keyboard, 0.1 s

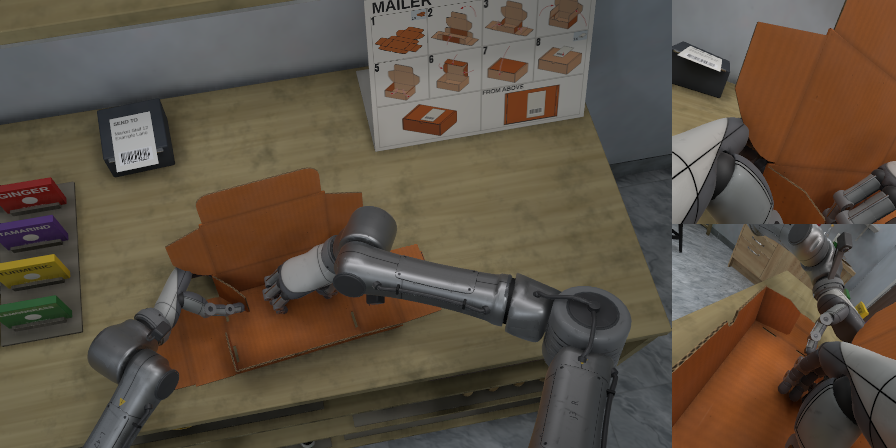R -59 1280 425, -1 100 2, -98 -1 -19, 66, tips 12 10 134, 25 91 135, 6 92 135, -11 94 131. L -184 1254 446, 86 46 19, 22 0 -98, 44, tips 12 -8 134, 25 -70 136, 7 -68 136, -11 -65 132. Base. Camera 1298, 0 91 41, 100 0 0

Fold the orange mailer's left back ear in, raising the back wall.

R> z2 L> d1 s1 x3 middle 0 3 0 ring 0 2 0
